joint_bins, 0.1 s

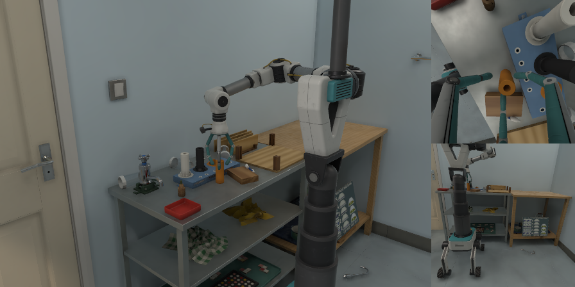R joints 94 18 -107 90 -87 74 -60, 483 40 907, 0 0 -100, 66 -75 0, 58, tips 0 -35 199, 31 18 200, -30 18 199. Torso joints 397. Base. Camera -604 1181 1506, 66 -68 -30, -72 -69 -1

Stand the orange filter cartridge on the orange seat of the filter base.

128 129 128 128 128 128 127 84 128 128 128 127 128 128 128 128 128 128 128 128 128
